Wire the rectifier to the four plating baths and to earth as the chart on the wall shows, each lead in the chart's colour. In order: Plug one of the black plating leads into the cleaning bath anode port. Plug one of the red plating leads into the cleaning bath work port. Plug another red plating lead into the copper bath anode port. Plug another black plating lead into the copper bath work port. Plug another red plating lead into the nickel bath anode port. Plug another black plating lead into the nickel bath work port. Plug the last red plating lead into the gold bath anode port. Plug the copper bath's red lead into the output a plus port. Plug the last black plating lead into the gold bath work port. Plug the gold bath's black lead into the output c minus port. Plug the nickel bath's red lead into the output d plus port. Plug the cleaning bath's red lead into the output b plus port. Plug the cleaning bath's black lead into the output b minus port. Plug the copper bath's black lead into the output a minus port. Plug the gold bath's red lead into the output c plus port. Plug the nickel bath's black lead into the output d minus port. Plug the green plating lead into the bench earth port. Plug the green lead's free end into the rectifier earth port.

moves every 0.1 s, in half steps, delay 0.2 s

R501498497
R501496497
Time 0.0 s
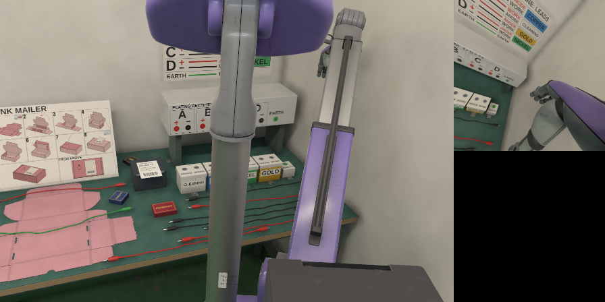C527 R584584563500600500502500600093t515490622i521603619m504605623r487605619l472601598e582549516

R501488497e500490500
R499476498e500478500
R500464500e501466502
R502454499e503456501
R501446497e500448500
R501438497e500442500
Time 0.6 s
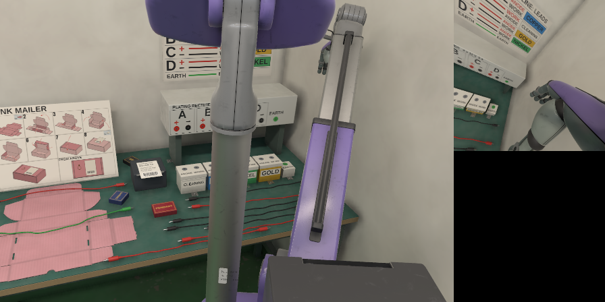C527 R584579563500600500501500600093t515490622i521603619m504605623r487605619l472601598e582542516

R499446498e498448501
R501454497e500456500
R501456497e502458499
R501452497e500454500
R501450497e500452500
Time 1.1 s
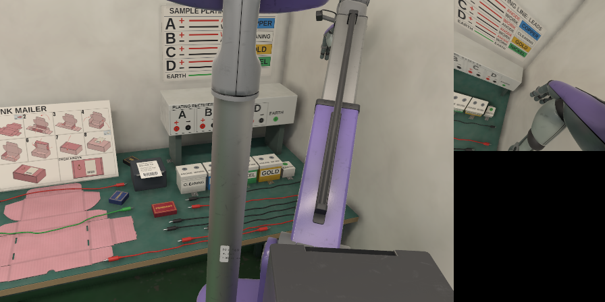C527 R584567563500600500502500600093t515490622i521603619m504605623r487605619l472601598e582530516

R501446497e500448500
R501446497e500448500
R499448498e500450500
R499452498e500452500
R501448497e500450500
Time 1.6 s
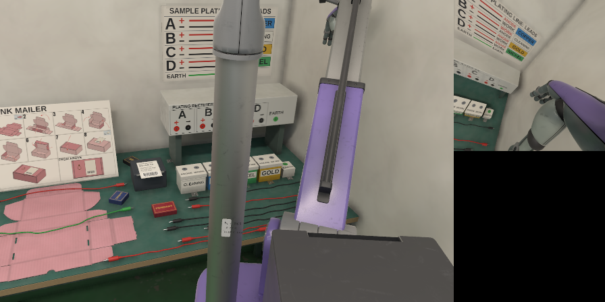C527 R584554563500600500501500600093t515490622i521603619m504605623r487605619l472601598e582518516

R501450497e500452500
R501448497e500450500
R502450499e501452502
R502448499e503450501
R501450497e500452500
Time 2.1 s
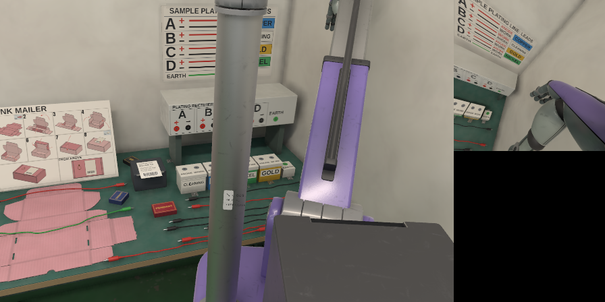C527 R584542563500600500501500600093t515490622i521603619m504605623r487605619l472601598e582506516

R499454498e499454498
R499462498e498462501
R501472497e499472498
R501484497
R501494497
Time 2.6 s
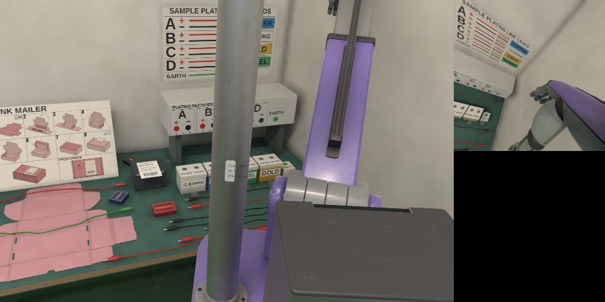C527 R584532563500600500501500600093t515490622i521603619m504605623r487605619l472601598e581496516

hold
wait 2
Rm500498500
Ri498500500m500480500r500490503l500497501
Ri496500500m500457492r500466500l501481506
Ri495500499m502441473r502439482l505453501
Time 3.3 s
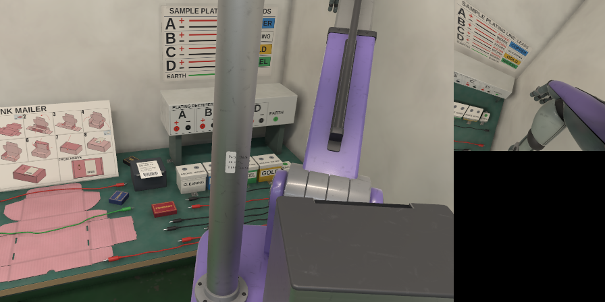C527 R584531563500600500501500600093t515490622i521603619m504604623r487605620l472601598e582495516

Rm502454468r503442465l509439479
Rm502476477r505461460l509452470
Rm501493490r503485473l507476472
Rm500496493l503494486
Rt500501500i500499500r500498495l502498493
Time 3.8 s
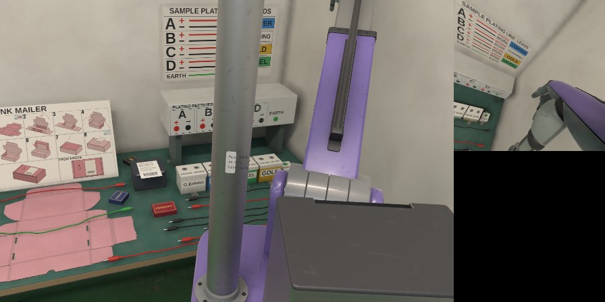C527 R584531563500600500502500600067t515490622i516603619m506540593r491534587l480536581e581495516

R501508497499504503500t500504500i500496501
R500520496497512508500t500508500i499494502
R499544492492524514500t500510500i499492503r500500499
R498566488488536520500t500510499i499491502
R499590486484548525500t500510495i500493501
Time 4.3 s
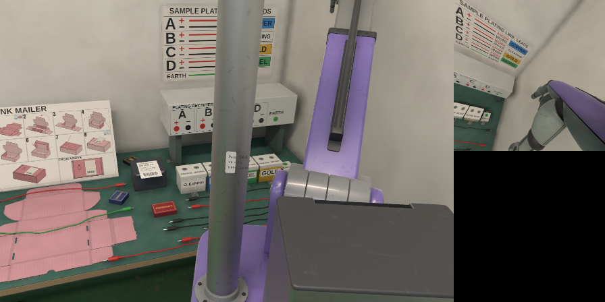C527 R583534563497600498506502600057t515496622i515599620m506537587r491531579l482532571e581499516

R497608482481558529500t500511488i500492494
R496618480479564530500t500510487i500491489
R495622481479568528500t501509489i501490484
R495622481478568526500t501509493i501490488
R494624479479570523500t502510496i502490494
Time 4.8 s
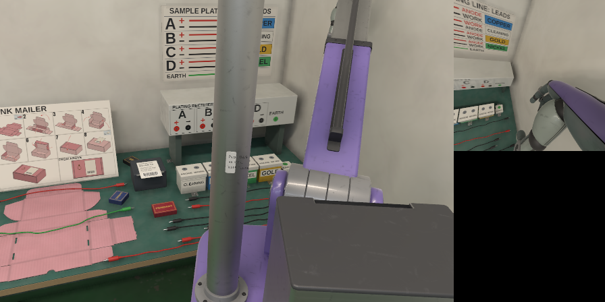C527 R582558559472596491546521586033t515512610i515584614m506537587r491531578l482532570e580519517

R493622477479570519500t501510497i501490498
R493624477478572515500t501511498i501490499
R493622477479570512500t500503499i500498499
R493624477478572509500t500505498i501493497m501499497r500500497l501500498
R491626476478572504500t500496500i500498500m501500500r500500499l500501500
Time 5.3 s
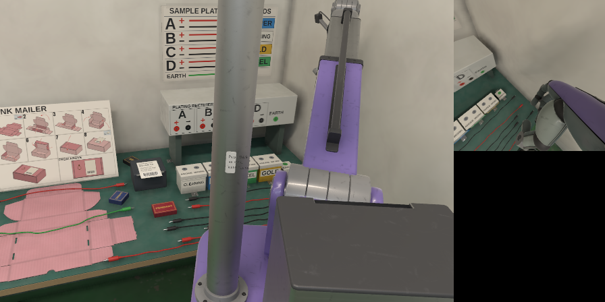C527 R579589555452588498580545540011t517527604i517570605m506536587r491531578l482532570e577544518

R489626477477572501500t500500501i500496500
R489628477479572495500t500501501i500498501r500500501
R489630477477574492500
R486628475480572486500t501504498i501495498m499500499r500500499l501500500
R486630475478570483500t500499500i500500501m499500500r499500500l501500501
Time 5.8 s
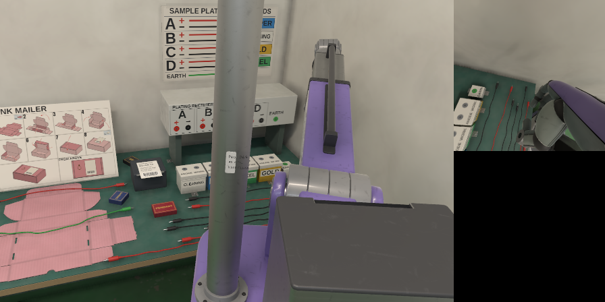C527 R576620550453588513585548480008t517528604i518566605m507536587r491531578l481533570e570570521

R484630476480568476500t500501500i500501501r499500500
R485632478480568471500r500500501
R481632479483566468500r501500500
R481634479484564463500r500500499
R485628482486556465500r500500499
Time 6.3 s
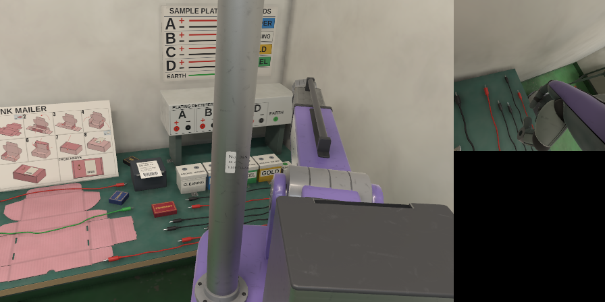C527 R574653544480596518564527428005t517531604i518565605m506536587r491531579l482532571e560599529

R485624484489548466500
R491602488492534475500
R495584491495520483500
R499558496496510491500
R499538496
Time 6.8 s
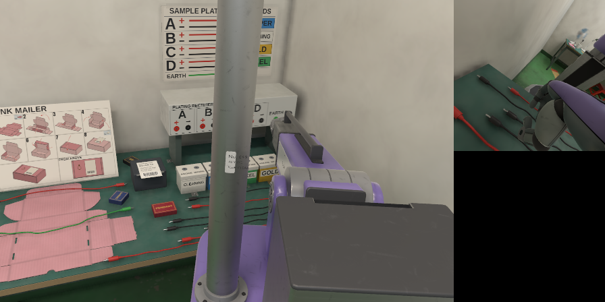C527 R571683541513599510534506406005t517531604i518565605m506536587r491532579l482532571e551628536

R499516498
R501504497
hold
hold
hold
hold
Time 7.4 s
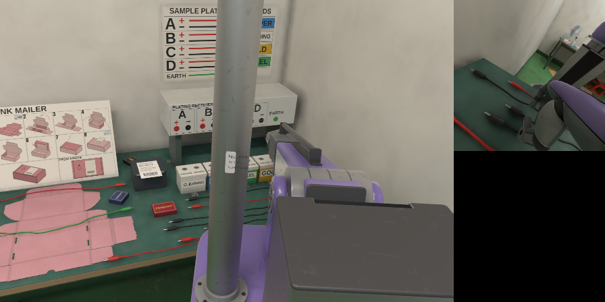C527 R571690540516598509531503405005t517531604i518565605m506536587r491532579l482532571e551633537

hold
hold
R502496499
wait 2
R501498497
hold
R501500497
R506504498
R512512498
R518520497500498500500
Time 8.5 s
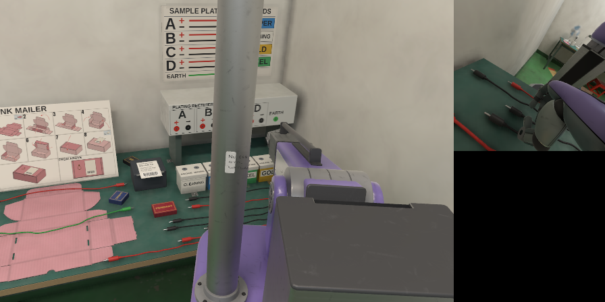C527 R572690540516598509531503405005t517531604i518565605m506536587r491532579l482532571e551633537

R522524496
R517524495500496500500
R511522496
R506518498
R504514499
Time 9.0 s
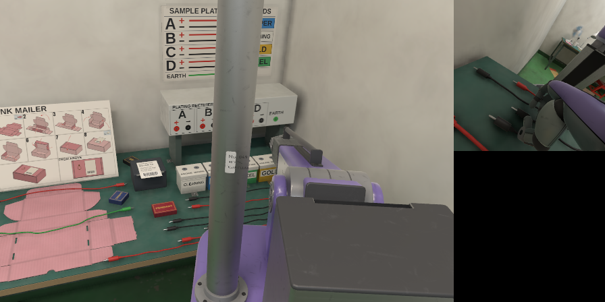C527 R575696540515598509533503406005t517531604i518565605m506536587r491532579l482532571e554638536

R502510499
R501508497
hold
hold
R500498500
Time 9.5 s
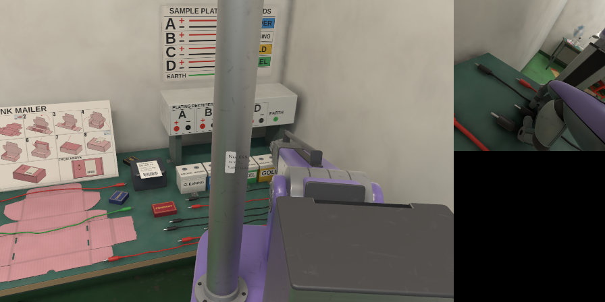C527 R576699540515598509533503406005t517531604i518565605m506536587r491532579l482532571e554640536

hold
Rt500499500
hold
R501500497
R501502497
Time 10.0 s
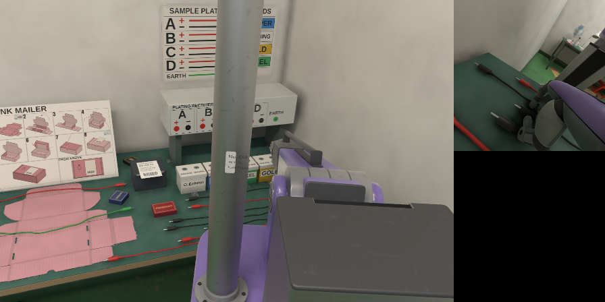C527 R576699540515598509533503406005t517530604i518565605m506536587r491532579l482532571e554640537

hold
hold
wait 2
R500502500t500500501i499501500
hold
hold
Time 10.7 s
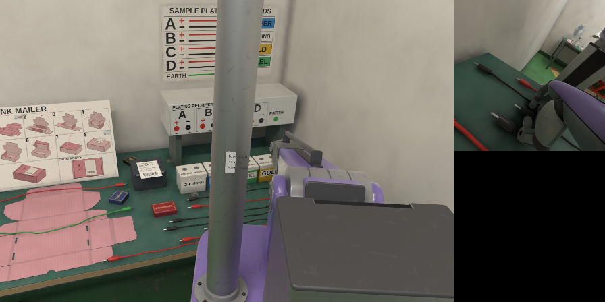C527 R576699540515598509533503406006t517530604i518565605m506536587r491532579l482532571e554641536

Rt500501500
hold
Ri499501501
hold
hold
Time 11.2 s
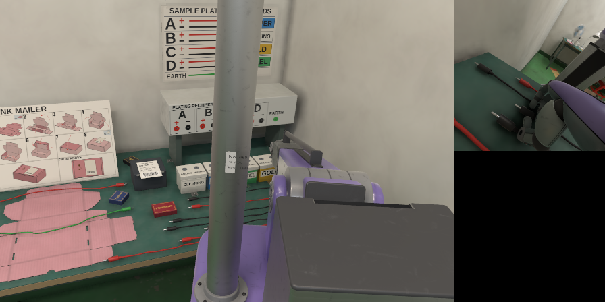C527 R576699540515598509533503406005t518530605i518565604m506536587r491532579l482532571e554641537

Rt500504499i500498500
Rt500505500i501496500
hold
Rt500503500i501496500
Ri500496499
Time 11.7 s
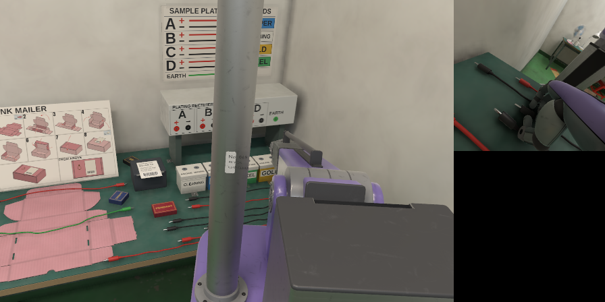C527 R576699540515598509533503406001t518533604i519562604m506536587r491532579l482532571e554641537

Rt500502499i500495499
Rt500502498i500496498
Rt501511494i502489494m501499496r500499496l501499497
Rt502518489i504483488m501498496
R502500499t502520488i504482486m500498496r500499496l502499496
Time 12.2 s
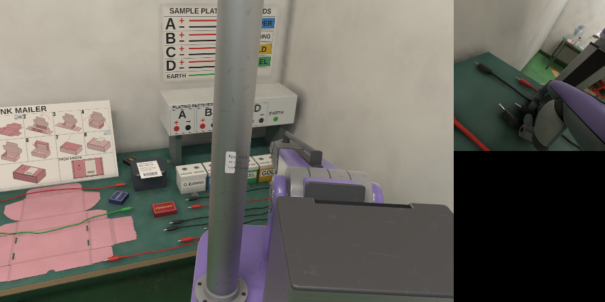C527 R576699540515598509533503406000t518535604i519559604m506536587r491532578l482532571e554641536

R502496499m500498496r500499496l502499496
R501490497i504483487m500498496r500499496
R499474496m500499496r500499496l501499496
R496454495501500502500t503520487m500499496r500499496l501499496
R483438489503498503500i504483487m500499496r500499496
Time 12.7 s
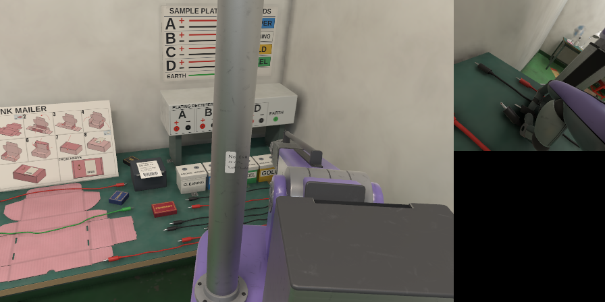C527 R576698540515598509533503406000t517536604i519557603m507533580r492530573l483531564e554639536

R463428482504494505500m500499496r500499496l501500497
R435430472508492510500m500499496r500499496
R411440464511490517500
R392454460516490524500m500500497r500500496l500501499
R380460461519490531500
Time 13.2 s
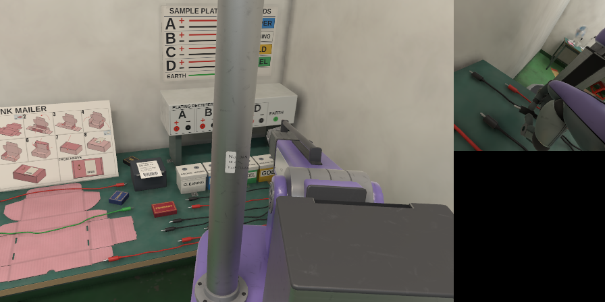C527 R566683536510599514537509407000t517536605i519556603m507532574r492528568l484530559e546624528

R374464470523494538500
R372464479525498548500t504520485m500501498r500500497l500501499
R372466492528504556500
R377466505528510560500
R380466517525516565500
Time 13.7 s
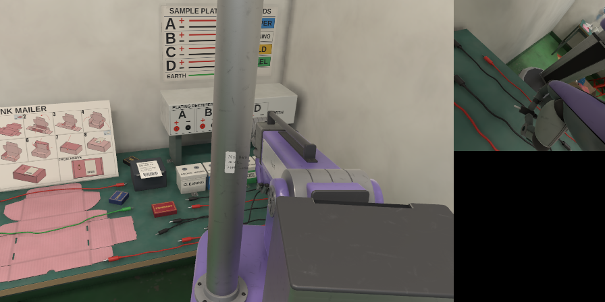C527 R535674529481593531535536413000t517536605i519556603m507532571r492528565l483531557e534611511

R385468525523522570500
R393470535521528571500
R401472543518532573500
R407476549514534570500
R412478554510538569500
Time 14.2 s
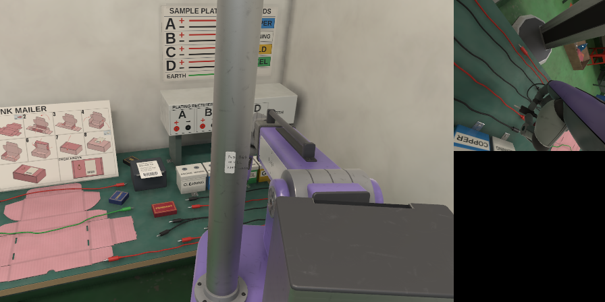C527 R506666536446564554493561421000t517536605i519556603m507533570r492528564l483531556e535611505

R416476561505540569500
R422476565501542568500
R425478568498544565500
R425478572493546565500
R431480570491544559500
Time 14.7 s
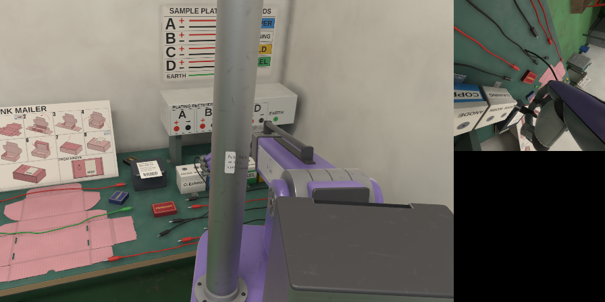C527 R484659550441529576439545435000t517536605i519556603m507533570r492528564l483531556e531623507

R442482566489540554500
R456486552491532542500
R470490538493524531500
R483494522496514517500
hold
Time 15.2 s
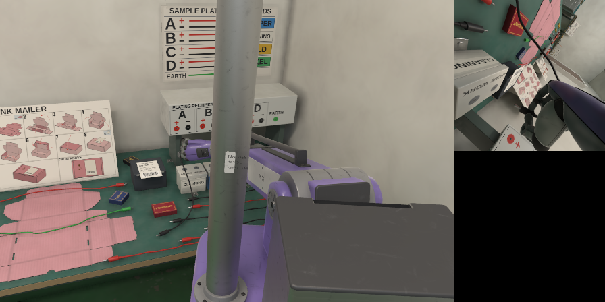C527 R469654566459515590410507458000t517536605i519556603m507533570r492528564l483531556e519632510

hold
hold
R503498501501500502500
hold
hold
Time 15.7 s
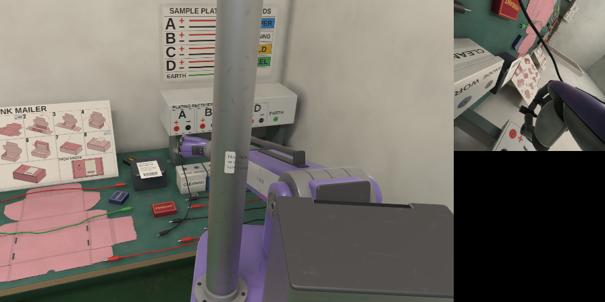C527 R468654568462514591408502462000t517536605i519556603m507533570r492528564l483531556e518633511

hold
R501514497499500503500
R501530497495502504500
R501550497492502507500
R500560496490500508500
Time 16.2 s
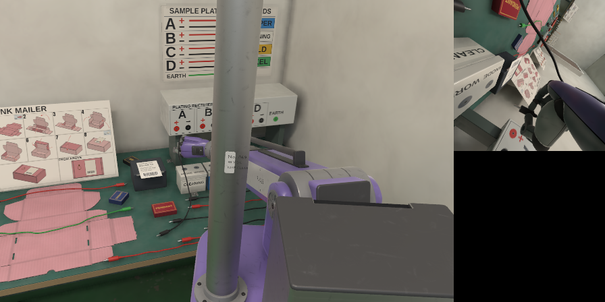C527 R468655568462514591408500462000t517536605i519556603m507533570r492528564l483531556e518636511

R501554497494500507500
R501542497497500503500
R502526499
R501520497
R502512499
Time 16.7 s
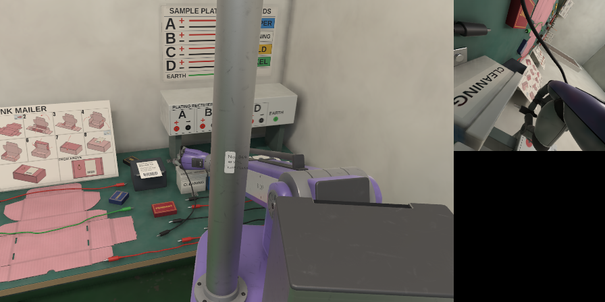C527 R468668568462517591408494462000t517536605i519556603m507533570r492528564l483531556e518647512

R502508499
hold
hold
hold
R503496501
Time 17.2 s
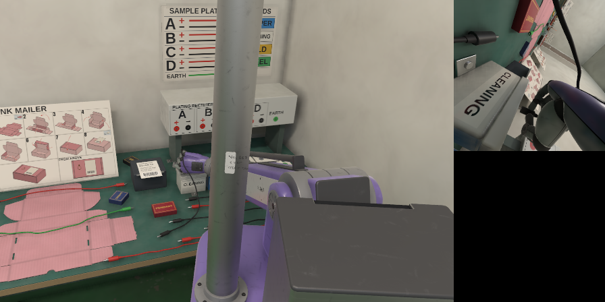C527 R468670568462517591408494462000t516537605i519556603m507533570r492528564l483531556e518648512

R503484501
R503476501
R502472499
R502480499
hold
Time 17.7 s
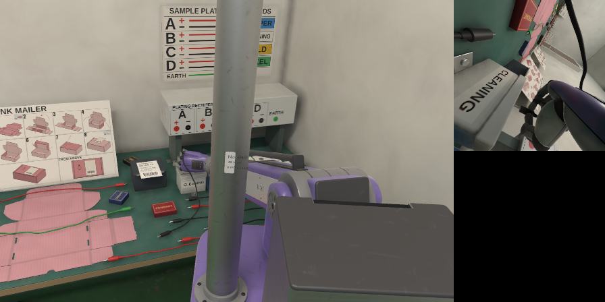C527 R468667568462517591407494462000t517537605i519556603m507533570r492528564l483531556e518645511

hold
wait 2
R503502497498500501500
R503506497
R503510497497500499500
R504512499497500499500
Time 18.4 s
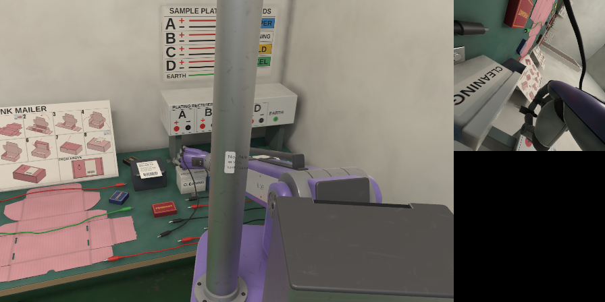C527 R468666568462518591408494462000t517537605i519556603m507533570r492528564l483531556e518644511

R504512499
R502512499498500501500
R501510497
R501508497
hold
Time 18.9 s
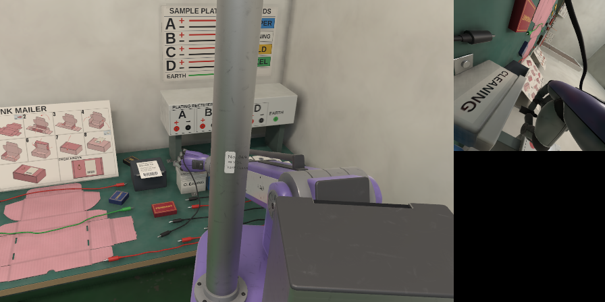C527 R468669568462519590407494463000t517537605i519556603m507533570r492528564l483531556e518647512

hold
hold
hold
R501498502499500496500
R501496502495500493500
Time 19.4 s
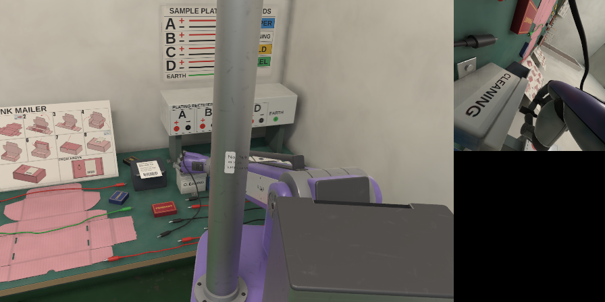C527 R468670568462520590408493463000t517537605i519556603m507533570r492528564l483531556e518647512

R501496502
hold
hold
R502504499499500503500t503522483i504481485
R502508499498500505500
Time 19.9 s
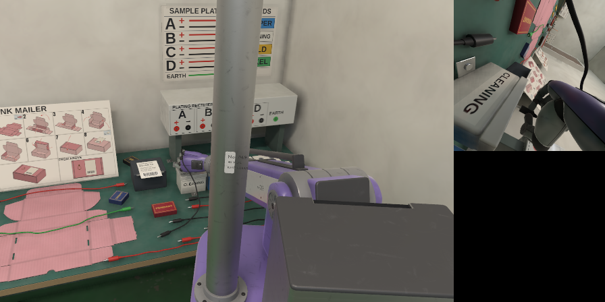C527 R468670568463523590407495463000t517536605i519556603m507533570r492528564l483531556e518645512

R502512499497500508500
R502514499497500508500t504522483i504481485
R502516499497498510500
R503516501497500508500
R503520503497500508500
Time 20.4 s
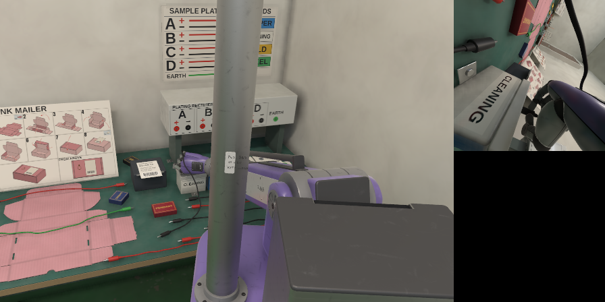C527 R468672568461523589408489463000t515537605i520556603m507533570r492528564l483531556e518649513

R503520501498500507500
R501518502
R501512502
R501512502500500500500
hold
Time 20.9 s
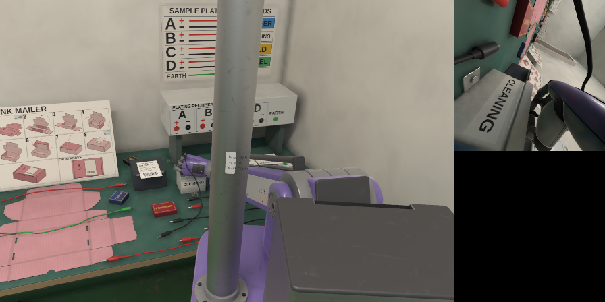C527 R468674568460523589409484463000t513537604i519556603m507533570r492528564l483531556e519652513

hold
R501510502
Rt507520486i504482486m500500501l501500501
R501506502t506512492i502491493m500500503r499501504l500501504
R501502502t505500498i500503500m500502508r499501506l500499509
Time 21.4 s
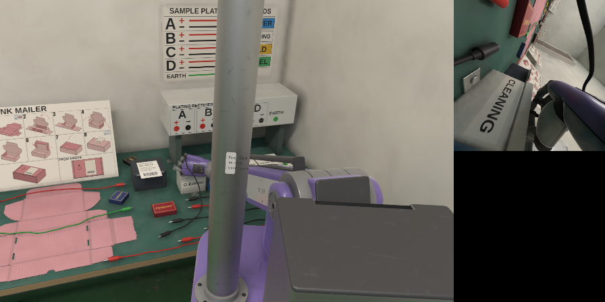C527 R468674568460523589409483463000t513538604i519556603m507533570r492528564l483531556e519652513

R501498502t505493500i499508502m500502509r499502512l500501512
R500496500t504492500i499508502l500501509
Rt502492501i498507503m500501504r500502506
R501494497t501497500i499503501m500501503l500501503
R502496495t501500500i499500500m500501503
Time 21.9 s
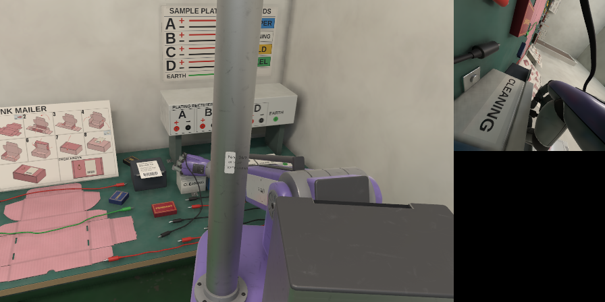C527 R468674568460523589409484463005t517530604i518565605m507535580r491531577l482532568e519651513

R505494492t500502499i500499499m499501503l500500502
R509492484m499501503
R514484471t499501500i500499500
R520478453m500501502
R528474435m500500502
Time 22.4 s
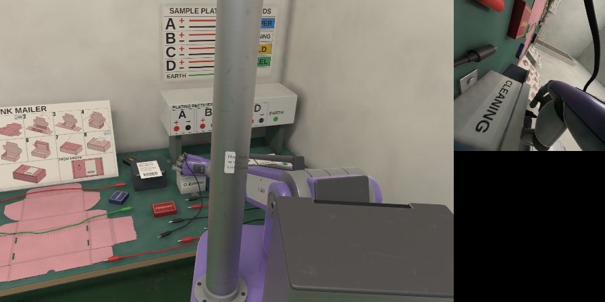C527 R469672565460523589409484463005t518531604i518565605m506536584r491532578l482532570e520650510

R535478418m500500502
R534484416
R528490429
R519496454
R509498479
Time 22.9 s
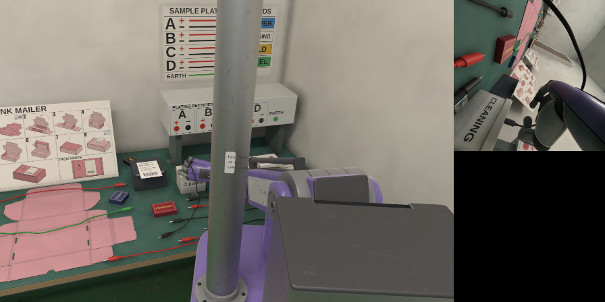C527 R476668547460523589409484463005t517531604i518565605m506536586r491532578l482532570e526645493

hold
hold
R502498499
B504498500
B514494500
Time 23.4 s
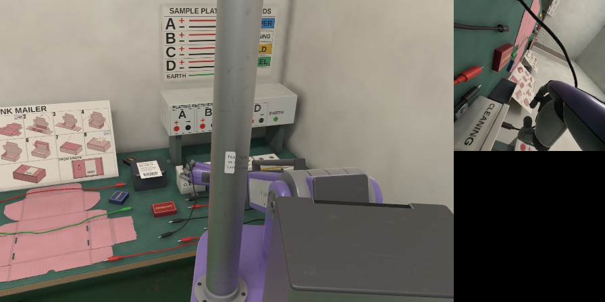C527 R477668545460523589409484463005t517531604i518565605m506536586r491532578l482532570e527645490

B528487500
R503502503500500500500 B541482500
B548479500
B549478500
B544480500
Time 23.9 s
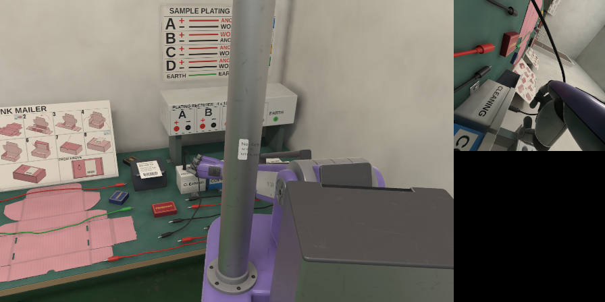C527 R484668560460523589409484463005t517531604i518565605m506536586r491532578l482532570e534645506

B534485500
B518492500
hold
hold
hold
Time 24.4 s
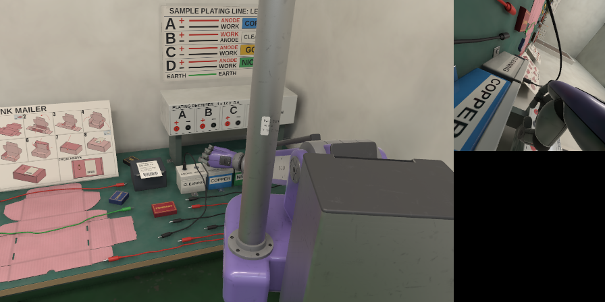C527 R491668574460523589409484463005t517531604i518565605m506536586r491532578l482532570e541645520

hold
hold
hold
hold
R495486498504498499500
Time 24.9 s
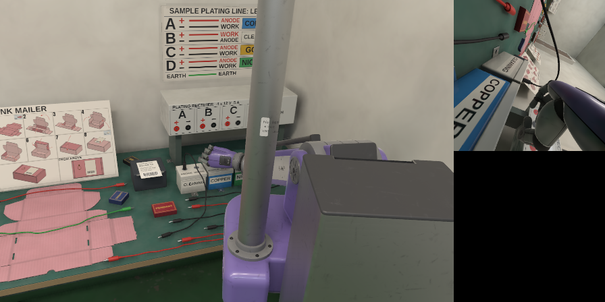C527 R491668574460523589409484463005t517531604i518565605m506536586r491532578l482532570e541645520

R486472497509496496500
R470448495518490491500
R456432491527486487500
R443416490540482480500
R435412489548478475500
R431416488554476468500
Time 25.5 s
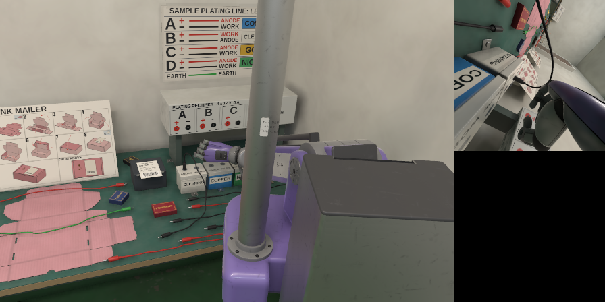C527 R484657573455513588411496455005t517531604i518565605m506536586r491532578l482532570e535635520

R431428488557474465500
R434444491559474464500
R441458493559474464500
R446472493559474464500
R450478494560474462500
